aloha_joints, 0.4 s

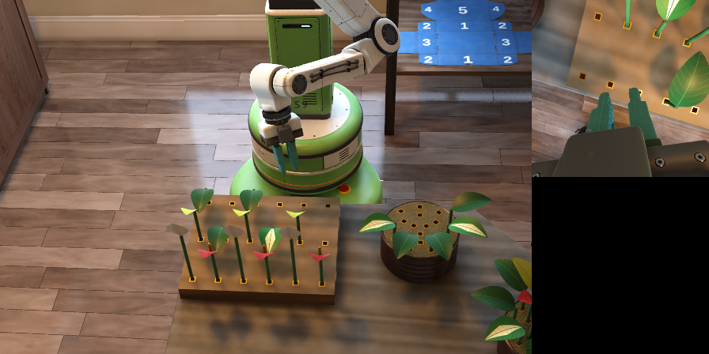R joints -91 43 111 131 -21 -98 -64, 656 34 940, 33 16 -93, 45 -89 0, 22. Torso joints 582. Base. Camera 2089 247 2351, -70 -13 -71, -11 99 -8
[-1.589, 0.747, 1.946, 2.282, -0.374, -1.710, -1.112, 0.23, 0.582, 0.000, 0.000, 0.000]

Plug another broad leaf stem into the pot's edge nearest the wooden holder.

[-1.477, 0.746, 2.089, 2.250, -0.335, -1.586, -1.017, 0.23, 0.582, 0.000, 0.000, 0.000]
